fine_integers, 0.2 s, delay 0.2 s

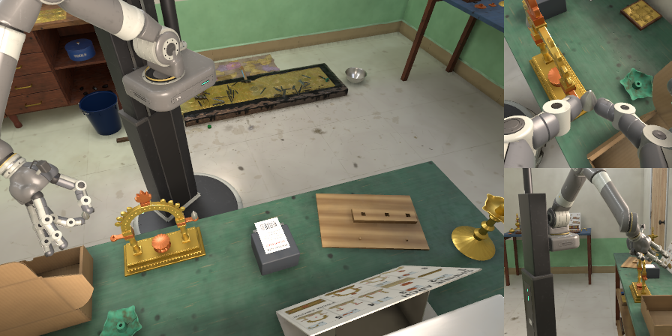R 307 -495 261, 64 27 -72, 39 -92 0, 12, tips 0 -19 175, 30 95 177, 0 17 178, -30 108 170. Base. Camera 977 -591 960, -45 52 -72, 76 65 -1
30671,-49494,26092,-27266,-5572,-11014,1221,0,-1873,17549,3034,9499,17659,0,1678,17786,-3034,10820,17015,0,0,0

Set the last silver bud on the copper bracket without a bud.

31842,-47940,19340,-24835,-6508,-13417,43,0,-938,17250,3034,9560,17589,0,-22,17086,-3034,10865,16977,-5,-2,-5
